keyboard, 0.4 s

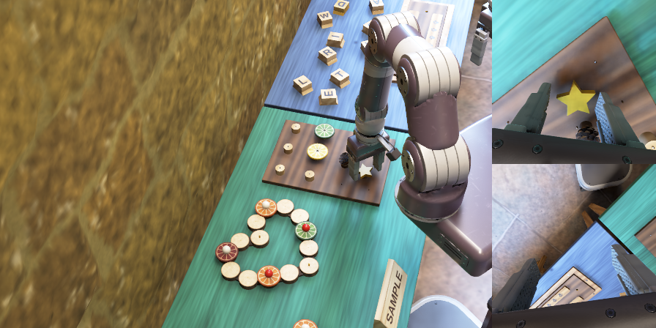R 526 1098 1295, 0 100 0, -83 0 -56, 94. L 217 1339 1136, 0 100 -1, -91 0 -42, 60. Base. Camera 1376, -5 75 66, 100 7 0

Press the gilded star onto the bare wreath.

L> f3
